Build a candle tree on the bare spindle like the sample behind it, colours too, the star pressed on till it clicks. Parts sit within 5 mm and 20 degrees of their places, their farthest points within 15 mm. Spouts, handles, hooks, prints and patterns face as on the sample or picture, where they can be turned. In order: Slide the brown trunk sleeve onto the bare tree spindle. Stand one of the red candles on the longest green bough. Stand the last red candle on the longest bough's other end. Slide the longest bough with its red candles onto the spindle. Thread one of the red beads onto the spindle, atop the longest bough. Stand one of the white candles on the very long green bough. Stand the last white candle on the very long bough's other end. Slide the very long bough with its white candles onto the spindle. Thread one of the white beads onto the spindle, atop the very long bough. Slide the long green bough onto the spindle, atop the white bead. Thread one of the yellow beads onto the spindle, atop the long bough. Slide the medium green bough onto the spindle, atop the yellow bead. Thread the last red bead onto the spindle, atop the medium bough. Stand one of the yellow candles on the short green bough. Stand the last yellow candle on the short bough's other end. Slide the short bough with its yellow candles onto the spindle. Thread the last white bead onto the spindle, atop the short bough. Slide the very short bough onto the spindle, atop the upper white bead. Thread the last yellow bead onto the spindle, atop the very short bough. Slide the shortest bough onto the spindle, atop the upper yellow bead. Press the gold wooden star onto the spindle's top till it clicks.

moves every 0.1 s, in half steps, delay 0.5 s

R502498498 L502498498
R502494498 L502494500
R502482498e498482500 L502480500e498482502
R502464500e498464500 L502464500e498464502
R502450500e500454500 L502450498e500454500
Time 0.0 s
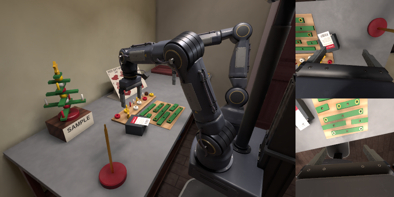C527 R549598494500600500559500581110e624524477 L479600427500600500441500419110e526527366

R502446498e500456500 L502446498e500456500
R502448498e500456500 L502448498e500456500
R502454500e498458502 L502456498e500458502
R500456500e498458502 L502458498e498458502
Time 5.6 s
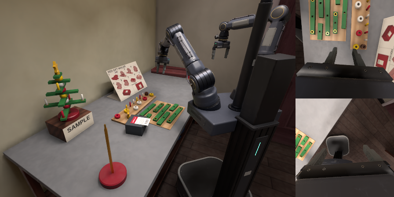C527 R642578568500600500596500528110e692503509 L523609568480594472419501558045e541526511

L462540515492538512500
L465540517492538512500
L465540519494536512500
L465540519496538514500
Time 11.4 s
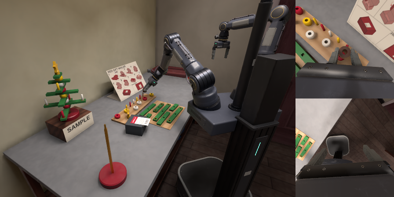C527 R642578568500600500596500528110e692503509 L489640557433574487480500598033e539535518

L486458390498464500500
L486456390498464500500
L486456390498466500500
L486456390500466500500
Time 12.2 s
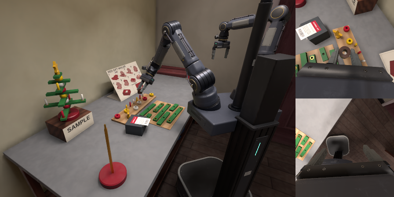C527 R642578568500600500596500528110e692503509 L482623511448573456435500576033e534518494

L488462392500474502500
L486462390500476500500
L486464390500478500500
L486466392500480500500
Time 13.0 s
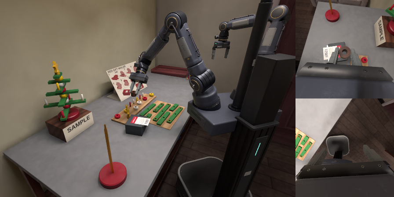C527 R642578568500600500596500528110e692503509 L475607466470573439410500544033e536508469

L486472392500490502500
L484472388500492500500
L482472389500496500500
L482474389
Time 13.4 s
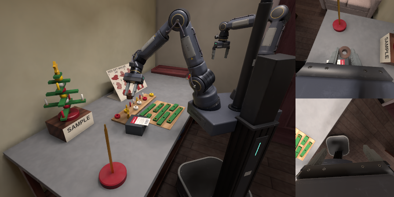C527 R642578568500600500596500528110e692503509 L471600444478573436406501533033e539506460

L482474389
L482476391
L484476392
L484476392
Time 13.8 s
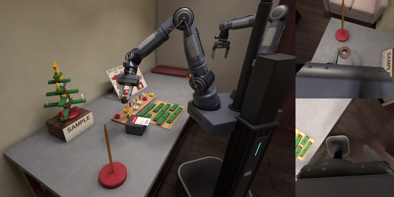C527 R642578568500600500596500528110e692503509 L467595421482573435404500528033e541505456

L485478402
L487484422
L492488446
L497494474
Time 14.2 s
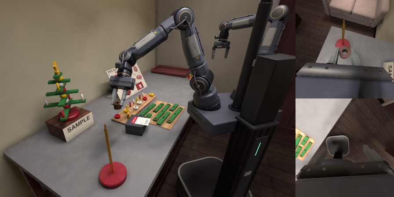C527 R642578568500600500596500528110e692503509 L463590398482573435404500528033e538506455

L502496492500498500500
hold
hold
hold
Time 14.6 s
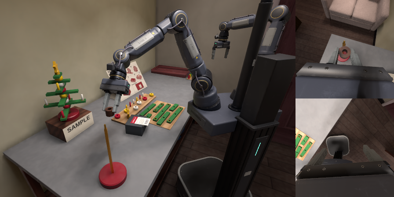C527 R642578568500600500596500528110e692503509 L460587382481573435404500528033e532509455

hold
L504500500
hold
hold
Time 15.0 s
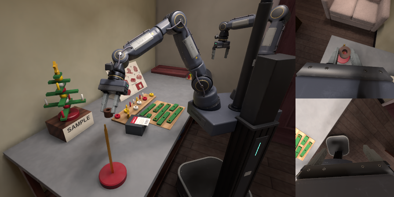C527 R642578568500600500596500528110e692503509 L460586381482573434404500527033e531510455

L502498500
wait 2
L499500482
L495502462
L490508452
L491512456
L495520472
L500528490
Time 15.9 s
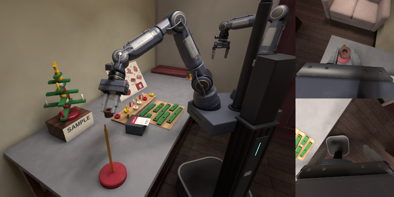C527 R642578568500600500596500528110e692503509 L460587381482573434404500527033e531510455

L502534500
L504538500
L504552498
L502568498
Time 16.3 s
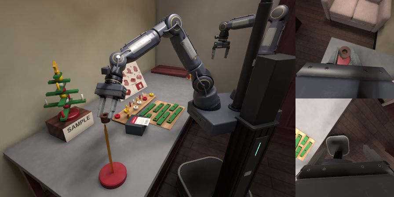C527 R642578568500600500596500528110e692503509 L458589372482573434404500527033e525514453

L502588500
L502600500
L502604500
L504606500
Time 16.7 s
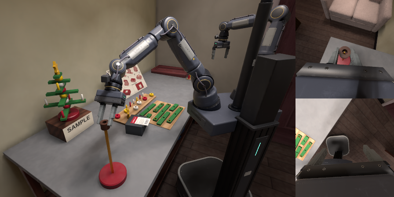C527 R642578568500600500596500528110e692503509 L458597372482573434404500527033e521517454

L504608500
L502604498
L502604500
L502600500
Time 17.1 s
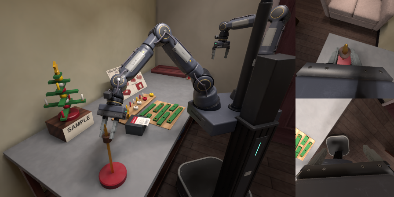C527 R642578568500600500596500528110e692503509 L458616371482573434404501527033e510528455

L502584500
L502566500
L502544500
L502526500500502502512
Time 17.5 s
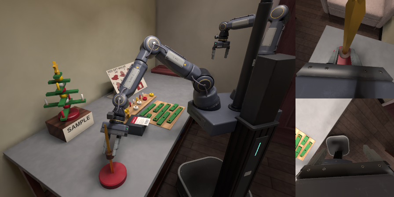C527 R642578568500600500596500528110e692503509 L458639371482573434404500527033e500544457

L502512500
L502502500500500500500
hold
hold
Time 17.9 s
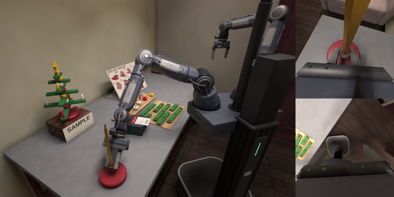C527 R642578568500600500596500528110e692503509 L458656371482573434404500527033e494557458

hold
hold
hold
L506484512
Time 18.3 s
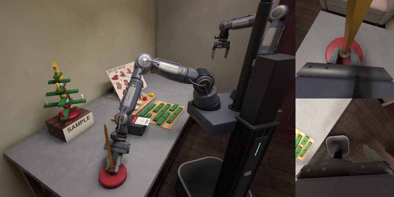C527 R642578568500600500596500528110e692503509 L458658372482573434404500527037e494559458

L509468524
L509456538
L512456548500500500479
L510460564502502500500
L507464580504502498500
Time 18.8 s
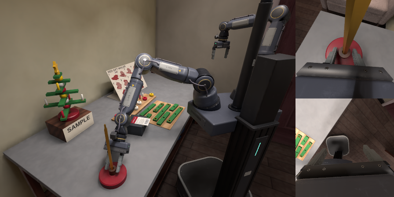C527 R642578568500600500596500528110e692503509 L458657372482573434404500527045e494558459

L503472594506502498500
L501476604506502498500
L502478610506504498500e536466567
L503478606506504498500e538468561
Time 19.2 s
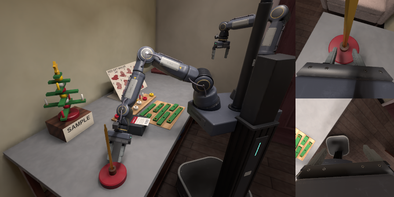C527 R642578568500600500596500528110e692503509 L460649383481574435404500528041e498549467

L504478612508504498500e542466557
L502480610508502498500e542468549
L502484610506504498500e541474545
L502488608506504498500e539478539
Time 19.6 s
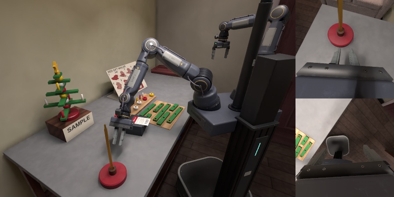C527 R642578568500600500596500528110e692503509 L460643403481576438405500530024e505540480

L502490608506504498500e535482537
L502492610508504498500e533486535
L502496614508504498500e531492535
L502500612506502498500
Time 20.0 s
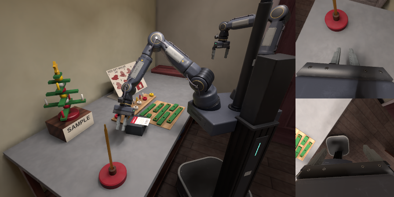C527 R642578568500600500596500528110e692503509 L461640427480580443405500533024e514534491

L502502610506502498500
L502506612508504498500
L502506608508504498500
L502508610506504498500
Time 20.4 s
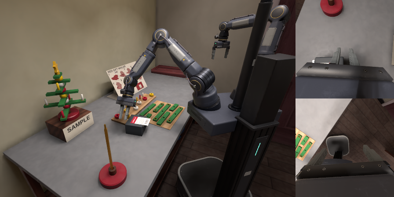C527 R642578568500600500596500528110e692503509 L461638451480583447407500535024e521531498

L500508614506504498500
L502508610506504498500
L502508612508504498500
L502508612508504498500e509528534
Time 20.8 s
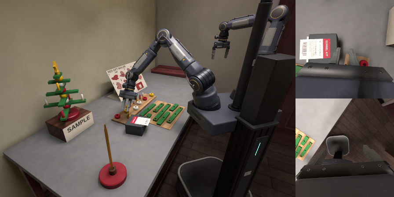C527 R642578568500600500596500528110e692503509 L461639474480585451407500537024e526531504

L502508610508504498500e507534534
L502510610508504498500
L501516604506504498500
L501522590506504498500
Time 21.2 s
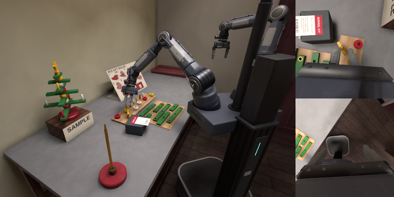C527 R642578568500600500596500528110e692503509 L462641498481587456408500540024e528536510

L502530558504502498500
L501532524
L500522504
L502508500
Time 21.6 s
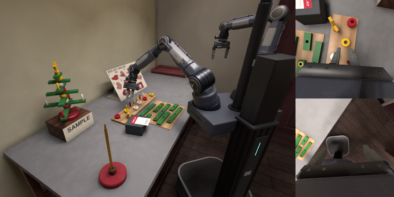C527 R642578568500600500596500528110e692504509 L462644521481590460410500543024e529543517

hold
L502498498
hold
hold
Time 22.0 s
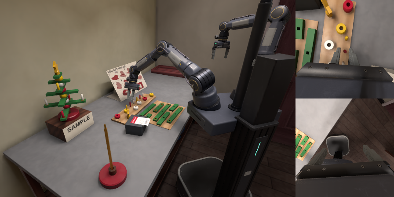C527 R642578568500600500596500528110e692504509 L462650529482590461410500543024e528550520

L500498498
L500496496
hold
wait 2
L500514500
